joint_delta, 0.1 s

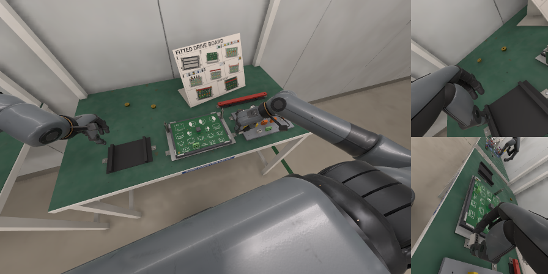R joints -23 69 9 128 93 -57 -57, 418 -321 58, 18 -1 -98, 32 95 5, 8, tips 17 28 123, 25 61 125, 6 45 63, -13 42 57. L joints 67 91 -71 117 -113 51 -129, 527 230 149, 0 0 -100, -100 6 0, 35, tips 17 -21 124, 26 -72 125, 6 -72 125, -13 -40 66. Torso joints 647. Base. Head -21 56. Camera 116 -25 578, 52 -20 -83, -36 -93 0

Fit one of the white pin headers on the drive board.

R552507417544416538598492t503513497i499487496m500500501r500500500 Lt500499500i500501500m500501500r500500500 B500500500 E500500
